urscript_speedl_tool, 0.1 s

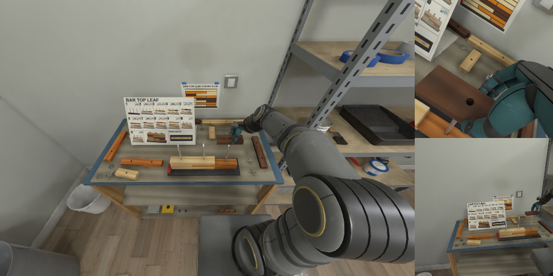R 115 461 430, -32 94 -13, 0 14 99, 36, tips 13 14 105, 18 62 106, 4 63 105. Base. Head 0 47. Camera 712, 0 73 68, 100 0 0

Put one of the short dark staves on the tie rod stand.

speedl(in_tool([-0.008, 0.001, 0.019, 0.00, 0.00, 0.00]), a=5)
rq_move(191)
set_thumb([0.000, 0.000, 0.000])
set_index([0.000, 0.000, 0.000])
set_middle([0.000, 0.000, 0.000])
set_base([0.000, 0.000, 0.00])
set_head([0.00, 0.00])
